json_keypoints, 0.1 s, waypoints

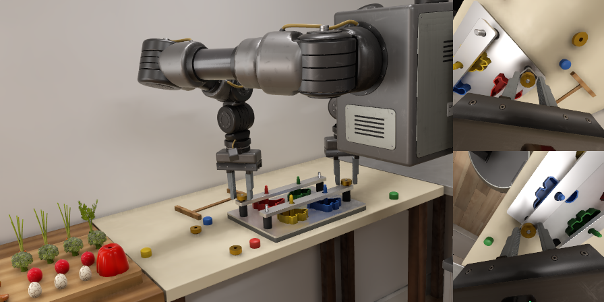R 371 -92 918, 0 0 -100, 60 80 0, 36. L 479 186 918, 0 0 -100, 81 58 0, 36. Base. Camera -558 850 1347, 83 -50 -24, -53 -84 -8
{"right": {"points": [370.6, -91.9, 1038.1, 354.2, -113.8, 918.0, 387.9, -69.3, 918.3]}, "left": {"points": [478.8, 186.0, 1037.9, 501.5, 202.3, 917.9, 455.8, 169.9, 917.9]}, "base": [0.0, 0.0, 0.000]}

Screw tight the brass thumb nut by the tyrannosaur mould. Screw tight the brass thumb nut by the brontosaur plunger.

{"right": {"points": [370.8, -92.3, 1037.0, 368.2, -111.2, 916.9, 373.7, -72.8, 917.1]}, "left": {"points": [478.6, 185.9, 1037.0, 486.5, 203.0, 917.0, 470.1, 168.7, 917.0]}, "base": [0.0, 0.0, -0.001]}
